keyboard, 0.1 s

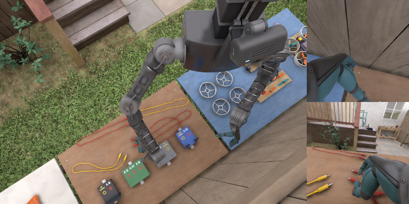R -129 1485 136, -43 90 -13, -32 -2 95, 10, tips 17 29 107, 18 65 108, 6 43 74, -10 40 66. L 398 1356 157, -57 78 -26, -79 -44 42, 96, tips 15 12 123, 21 -106 124, 4 -106 125, -13 -107 122. Base. Camera 1530, -2 96 28, 100 2 0

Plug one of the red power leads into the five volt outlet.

R> f2 x1
